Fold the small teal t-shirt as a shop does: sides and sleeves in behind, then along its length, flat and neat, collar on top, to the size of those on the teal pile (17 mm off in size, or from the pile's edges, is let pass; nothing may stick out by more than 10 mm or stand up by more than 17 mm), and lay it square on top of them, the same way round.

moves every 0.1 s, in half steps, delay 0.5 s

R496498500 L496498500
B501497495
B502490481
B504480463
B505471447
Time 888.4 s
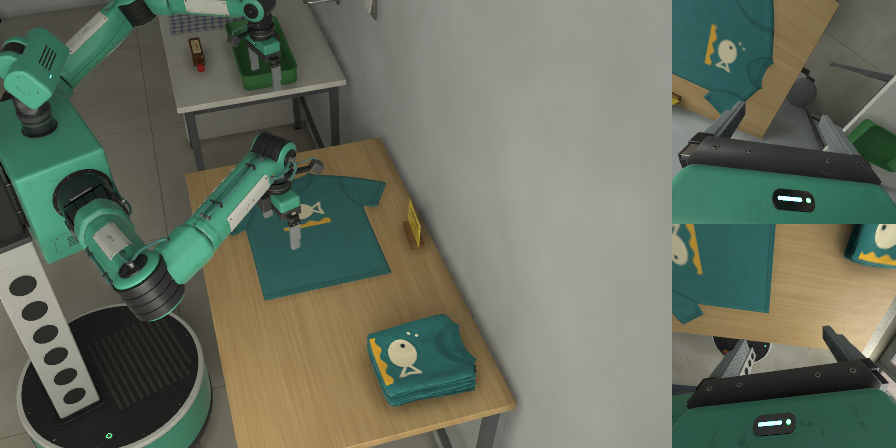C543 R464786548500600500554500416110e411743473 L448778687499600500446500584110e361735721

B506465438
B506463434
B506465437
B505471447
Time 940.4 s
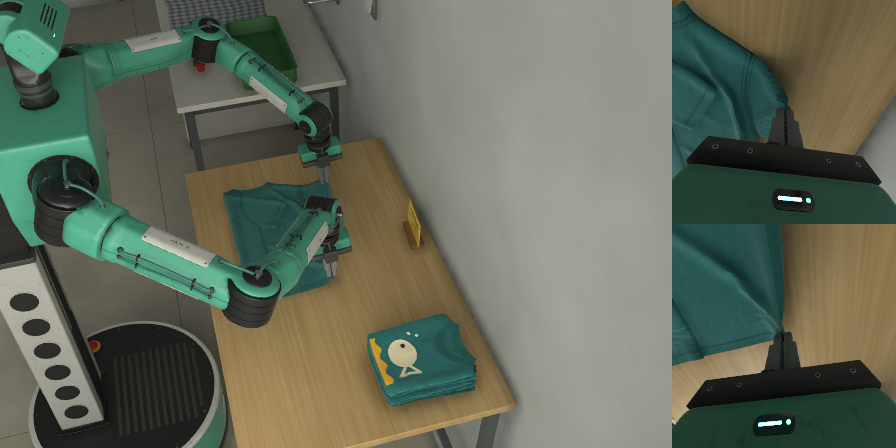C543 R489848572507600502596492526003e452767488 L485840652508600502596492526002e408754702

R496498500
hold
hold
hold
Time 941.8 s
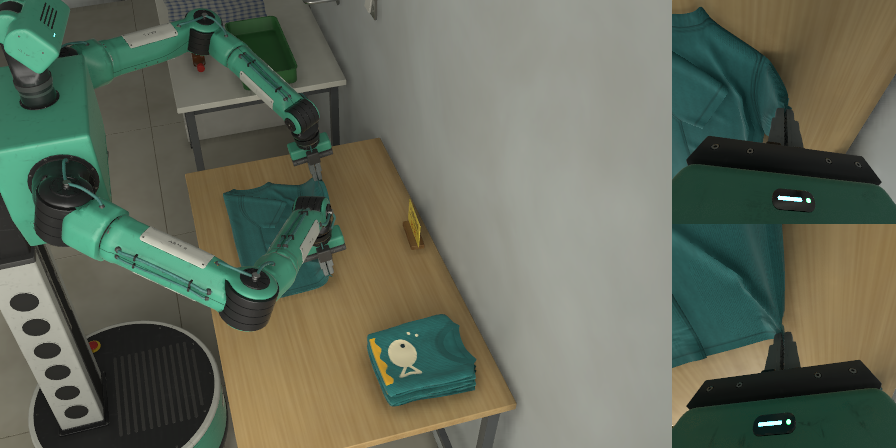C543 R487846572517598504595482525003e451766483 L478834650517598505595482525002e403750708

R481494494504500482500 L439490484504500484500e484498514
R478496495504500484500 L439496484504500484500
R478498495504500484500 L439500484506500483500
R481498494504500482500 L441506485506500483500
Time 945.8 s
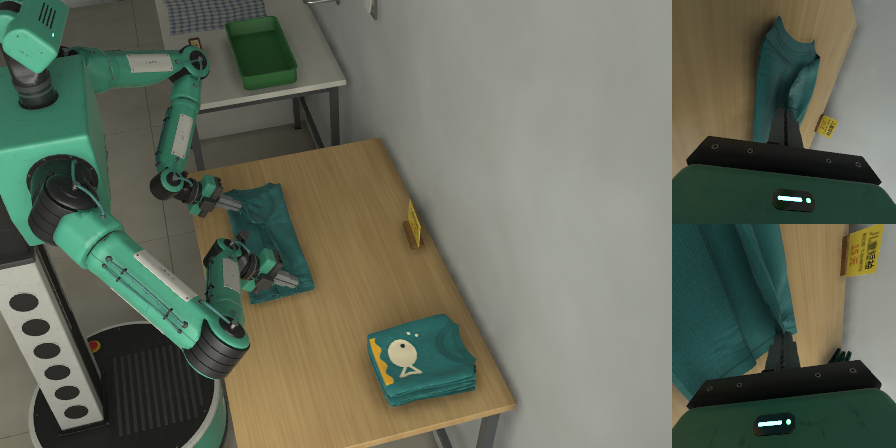C543 R467850566574565520563424516002e436782469 L426848636579558521556419515002e389782711

R500494502500500498500 L500494500
R502490502 L502488500
R506488503500500498500 L506482503
R508488501500500496500 L510482503
R510490501 L511484505
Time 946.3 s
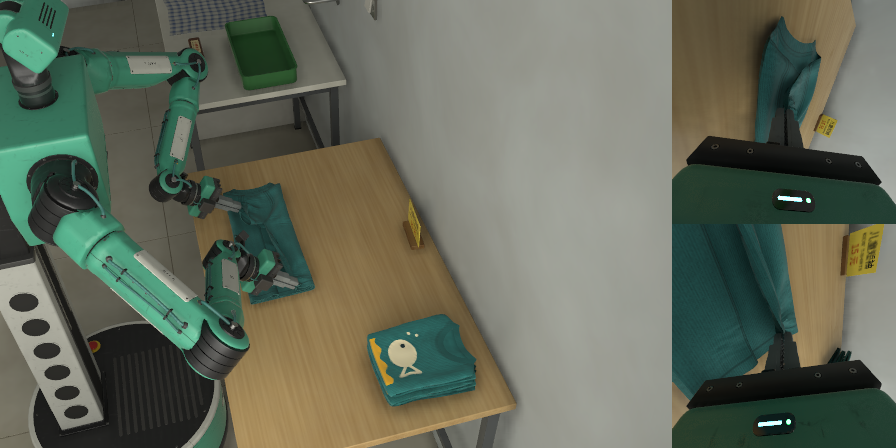C543 R466850566574565520562424517002e436782469 L426848636579557521556418515002e388782711

R510492503500502496500 L513488506
R510494503 L514492504
R508496503502500498500 L512494503
L506496503
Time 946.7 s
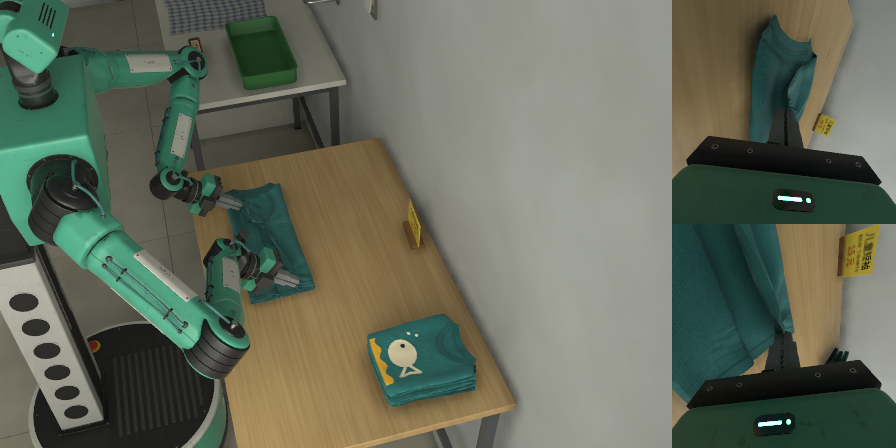C543 R468848567575563520561423516002e436782469 L427845636579558521556418515002e389781711

R500498500500500498500
hold
hold
hold
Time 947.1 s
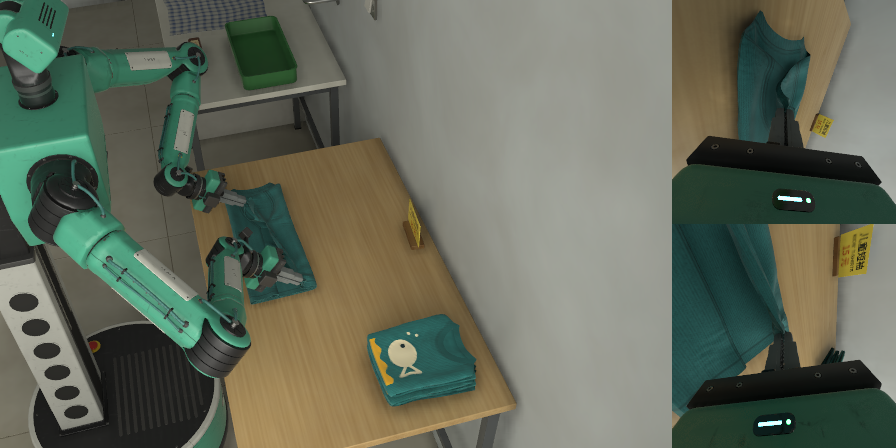C543 R470847567576562520560422516002e437782469 L430844637579558521556418515002e389779712

hold
L502490500
L504480500500500502500
L510470503499500506500
L514466504497500508500e507464511
L518466504497500508500
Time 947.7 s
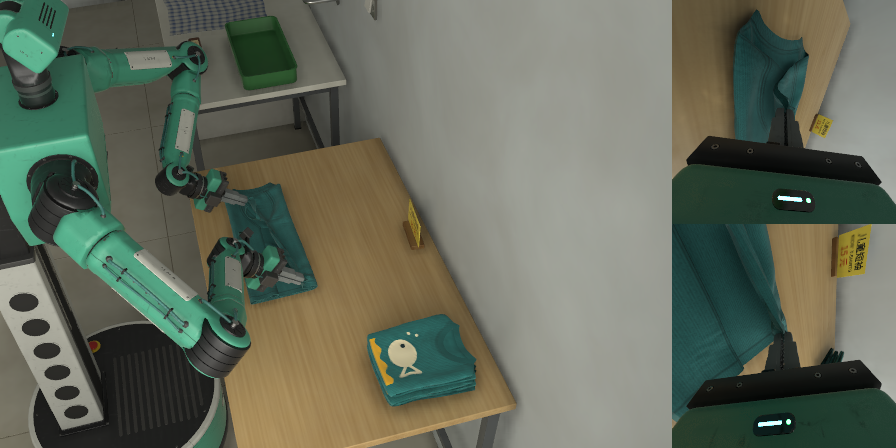C543 R470847567576561520560421515002e437782469 L430844637579558521556418515002e389778713

L523468507499500508500
L527472507499500508500
L527476507497500508500
L525482507497500506500
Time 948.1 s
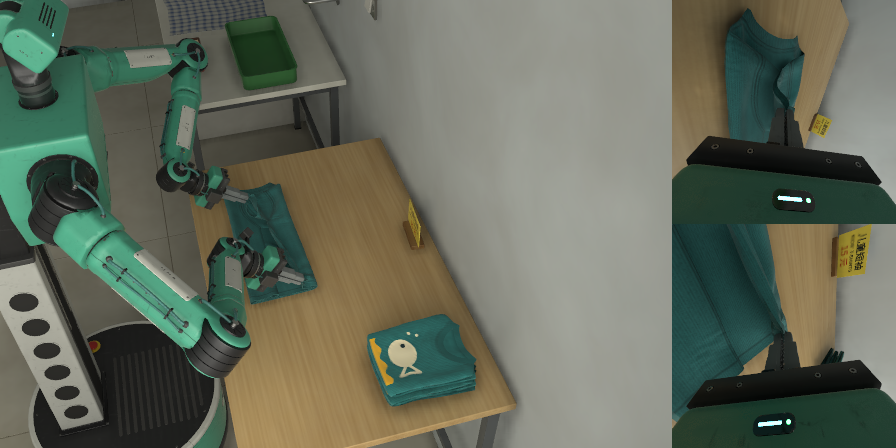C543 R470847567576561520560421515002e437782469 L432839638577560521558420515002e389774714

L519488506
L506498503
L492506499500500498500
L484512498501500494500
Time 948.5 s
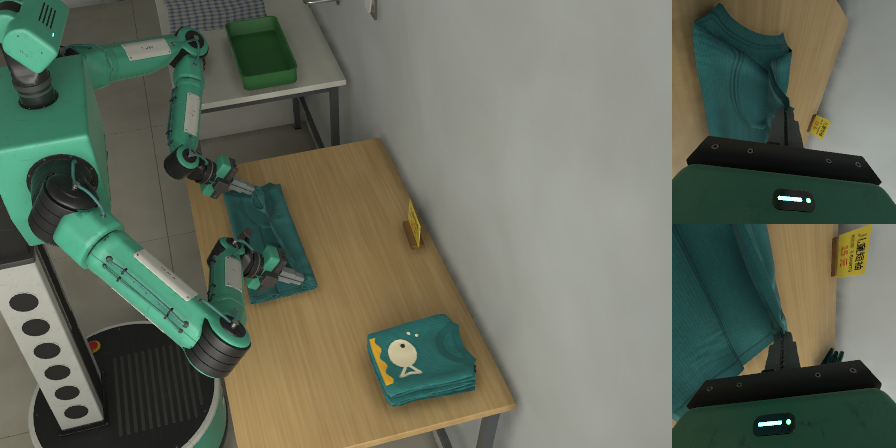C543 R470847567576562520560421515002e437782469 L437833639574565520563424516002e390767716

L480514496503500492500
L477518493503500492500e503522488
L475520493503500490500e503524488
L477522493503500490500e501526490
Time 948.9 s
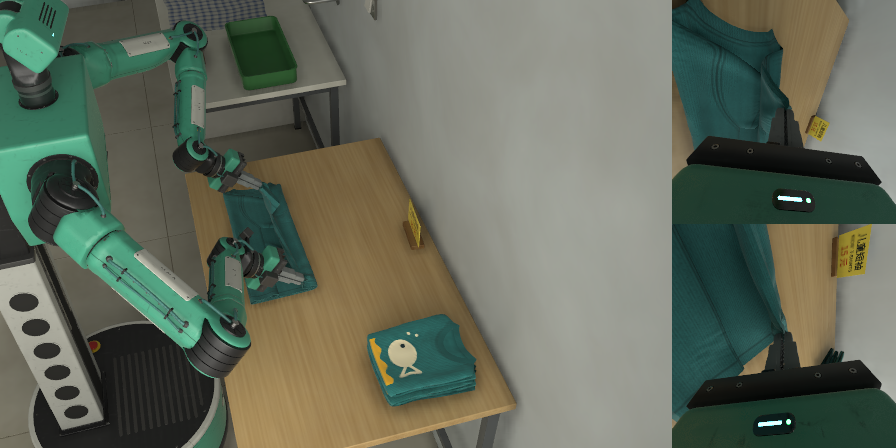C543 R470847567576562520560421515002e437782469 L440832640572566519564425517002e390766717

L478524495501500490500e499526490
L480522496501500492500e497526490
L482520496503500492500
L486516496503500494500
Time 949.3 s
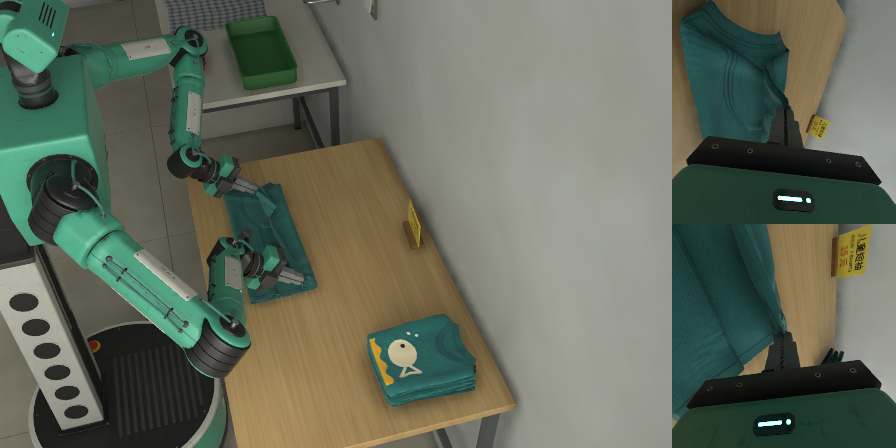C543 R470847567576562520560421515002e437782469 L437836639576562520560422516002e390771715

L488514497500500496500
hold
L496500500500500498500
hold
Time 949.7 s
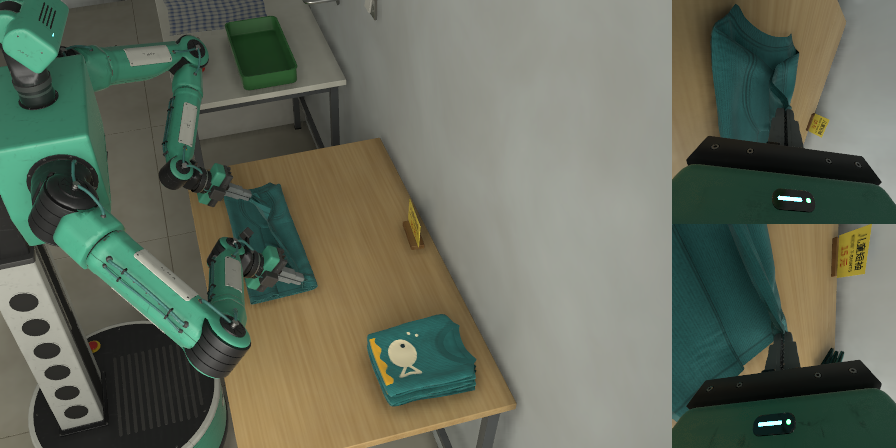C543 R470847567576562520560421515002e437782469 L432841638579557521555418515002e389777713

hold
hold
hold
hold
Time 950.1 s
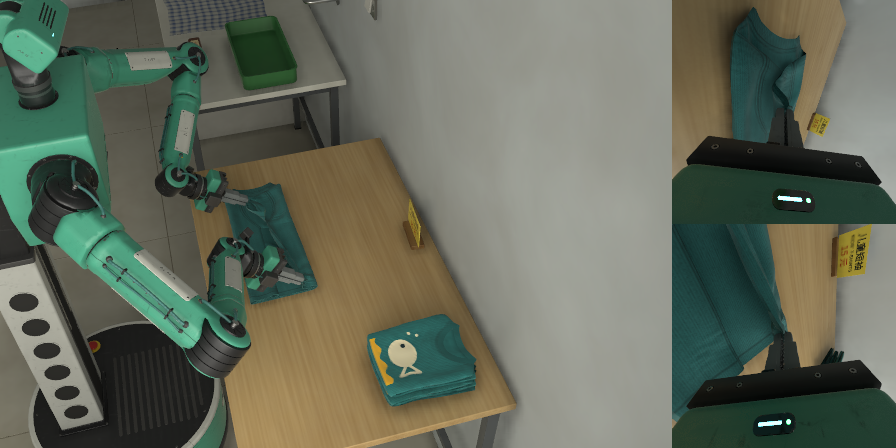C543 R470847567576562520560421515002e437782469 L431843637581555521553416514002e389779712

R496500500 L496502500
R496502500500500502500 L492504499
R494504499 L486508498500500502500
R494504499500500502500 L484510496
R494504499500500502500 L484512496500500502500
R494504499500500502500 L486512496500500502500
R496504500500500502500e506494503 L488510499500500504500
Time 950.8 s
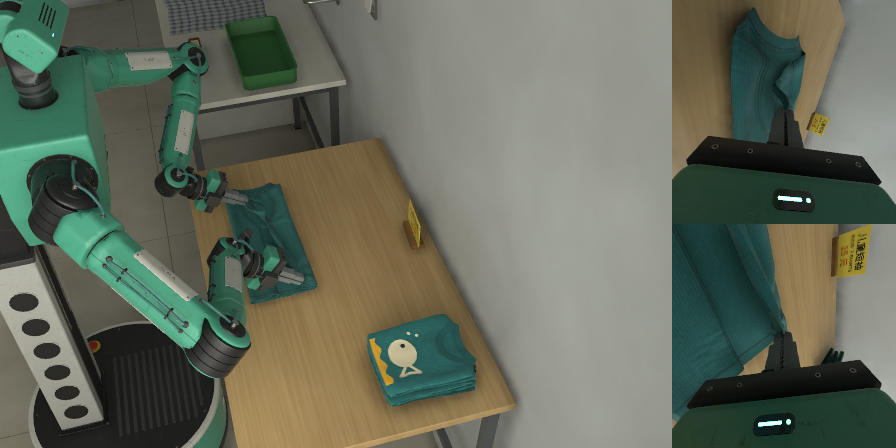C543 R470848567576562520560421515002e436782469 L431843637581555521553416514002e389779712

R496502500 L490508499
L492504499
hold
R498498500
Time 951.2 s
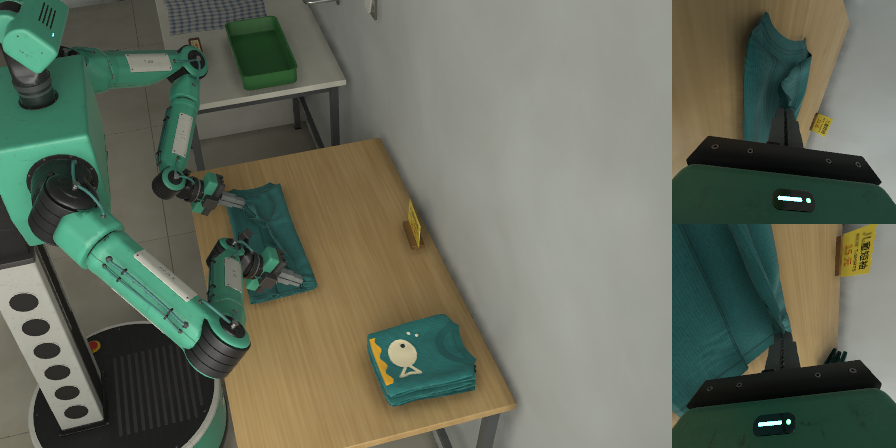C543 R469849567575563520561422516002e436782469 L428846637580556521554417514002e388782711

hold
R498498500500500500513 L500498500500500500514
hold
R498494500 L498496500
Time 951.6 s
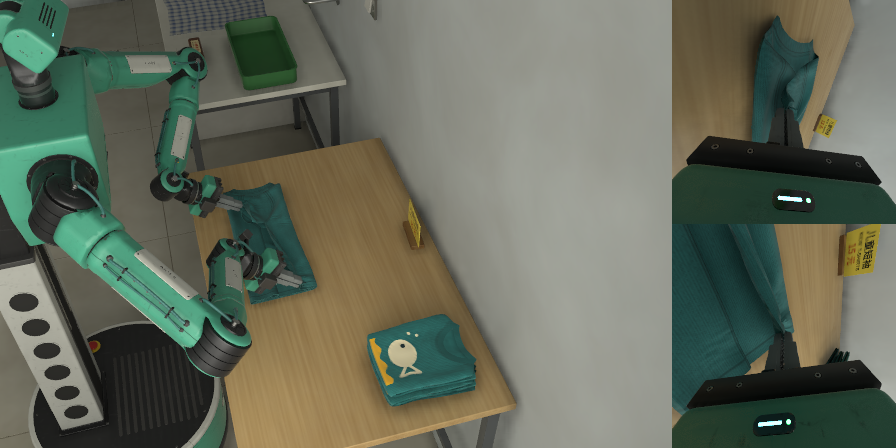C543 R469850567574564520562423516002e437782469 L426847636579557521556418514002e388782711

R496494500500500502500 L494494499498500502500
R492496499498500504500 L490496499
R484496496498500504500 L484498496500500504500e504496499
R476498495500500504500 L477498493499500506500
R471498492499500506500 L471498492
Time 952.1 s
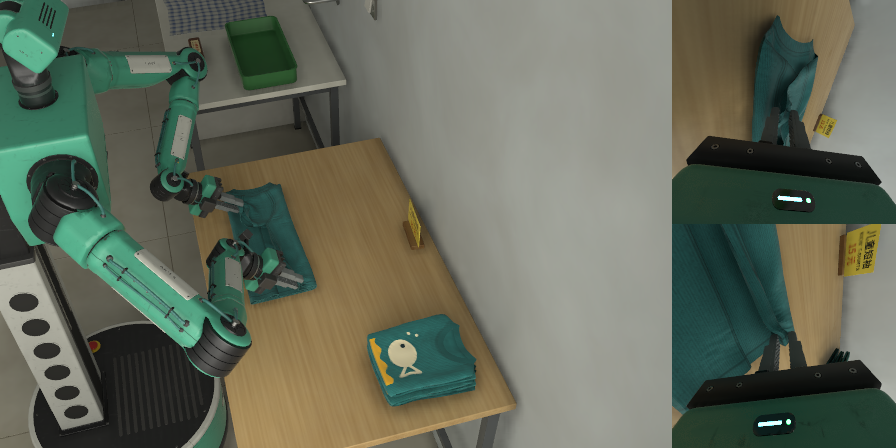C543 R469850567574564520562423516015e437781469 L426847636579557521556418514016e388782711

R469496492499500506500 L465498492500500504500
R469490492497500508500 L465496492497500508500
R471484490497500512505 L467490492496500514504
R478472485496500518500 L473478493496498520500
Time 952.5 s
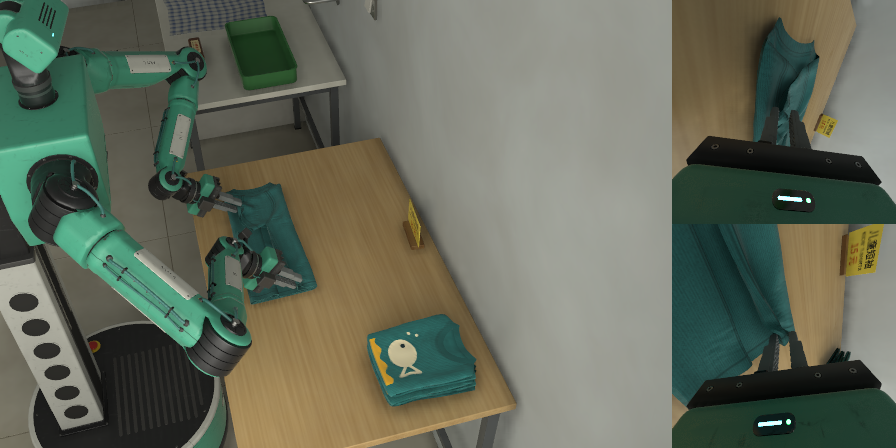C543 R467849566573566519564425517015e437781469 L424847636578560521558420515016e388782711

R480462479493500521504 L479468493493498523509e506470513
R488452470493500525500 L482458496492500529500
R492450467493500525500 L486452496492500529500
R495466477496500516500 L492466497494500519500
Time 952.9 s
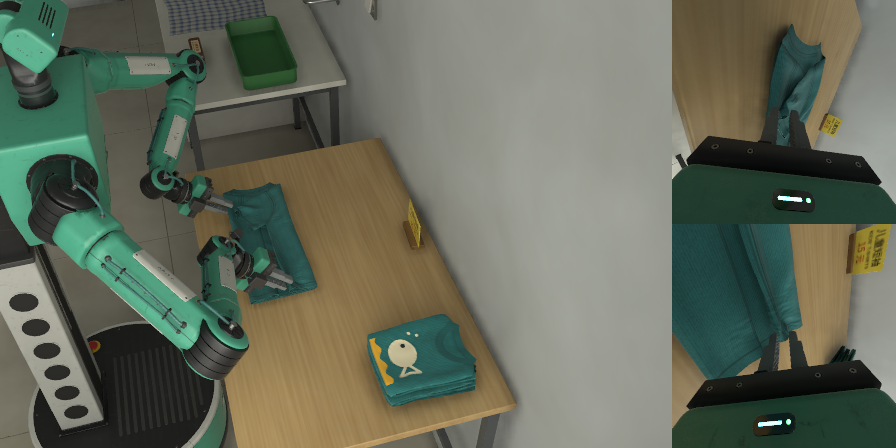C543 R461848565569570518568429518017e436780467 L418846634575564519562423516016e387784711

R497486492
R498498500500500502500
hold
hold
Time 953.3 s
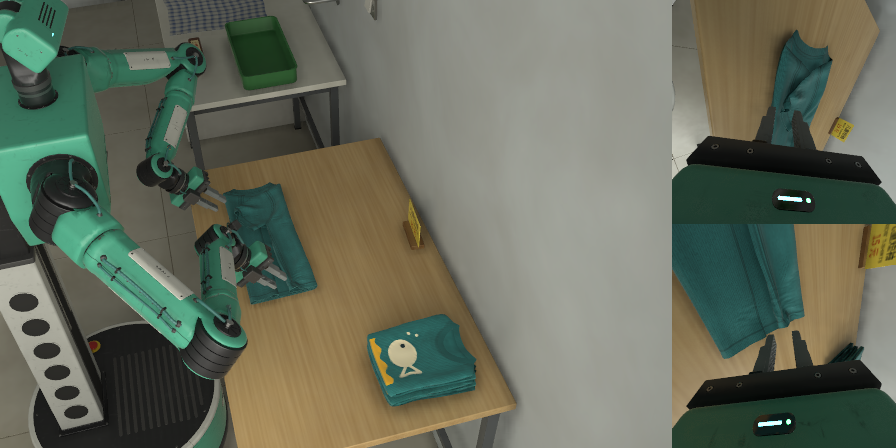C543 R458840560557581515578441520025e436771461 L413839633561577517575436520025e387776715

R494500499503514504500 L502500500501504506497
R490500501505528509503e512510518 L508500503501506512500
R488502503507534511500e513512522 L514502504500508516495
R487500504506534513500e512512520 L518504504498510518490
